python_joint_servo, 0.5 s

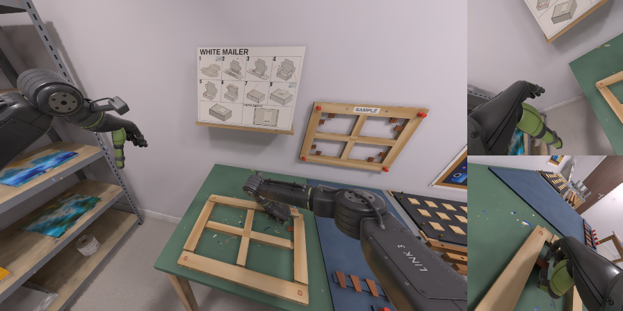R joints 79 12 -103 66 68 -107 153, 522 -162 6, -1 -4 -100, -12 -99 5, 8, tips 17 31 106, 18 63 109, 7 45 63, -10 43 56, -22 42 51. L joints 94 64 -61 103 76 -91 35, 502 331 337, 1 0 -100, -100 0 -1, 96, tips 15 12 123, 21 -106 124, 4 -106 125, -13 -107 122, -28 -104 102. Torso joints 400. Base. Camera 113 6 589, 84 4 -54, 5 -100 0
right.servo_j([1.371, 0.211, -1.796, 1.145, 1.191, -1.870, 2.665])
right.gripper.move(0.008)
right.move_thumb(0.017, 0.031, 0.106)
right.move_index(0.018, 0.063, 0.109)
right.move_middle(0.007, 0.045, 0.063)
right.move_ring(-0.010, 0.043, 0.056)
right.move_little(-0.022, 0.042, 0.051)
left.servo_j([1.638, 1.114, -1.063, 1.790, 1.322, -1.591, 0.606])
left.gripper.move(0.096)
left.move_thumb(0.015, 0.012, 0.123)
left.move_index(0.021, -0.106, 0.124)
left.move_middle(0.004, -0.106, 0.125)
left.move_ring(-0.013, -0.107, 0.122)
left.move_little(-0.028, -0.104, 0.102)
torso.move(0.400)
base.move(0.000, 0.000, 0.000)

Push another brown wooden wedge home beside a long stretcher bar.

right.servo_j([1.371, 0.206, -1.796, 1.131, 1.188, -1.867, 2.657])
right.gripper.move(0.000)
right.move_thumb(0.018, 0.035, 0.104)
right.move_index(0.019, 0.057, 0.106)
right.move_ring(-0.010, 0.044, 0.055)
right.move_little(-0.021, 0.041, 0.051)
